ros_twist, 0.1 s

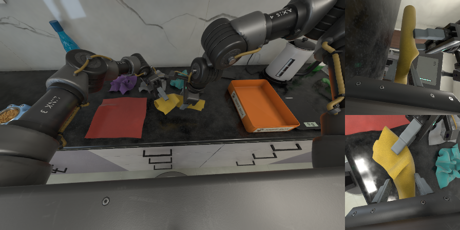R 470 -70 115, 27 24 -93, 96 -10 25, 62. L 487 7 101, -85 -50 -15, -17 0 98, 28. Base. Head -3 56. Camera 121 -4 518, 56 -3 -83, -5 -100 0

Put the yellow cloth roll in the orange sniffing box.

right_twist: {linear: {x: 0.013, y: 0.008, z: -0.051}, angular: {x: 0.00, y: 0.00, z: 0.00}}
right_gripper: {position: 0.059}
left_twist: {linear: {x: 0.000, y: 0.000, z: 0.000}, angular: {x: 0.00, y: 0.00, z: 0.00}}
left_gripper: {position: 0.023}
cmd_vel: {linear: {x: 0.000, y: 0.000}, angular: {z: 0.00}}
head: {pan: 0.00, tilt: 0.00}
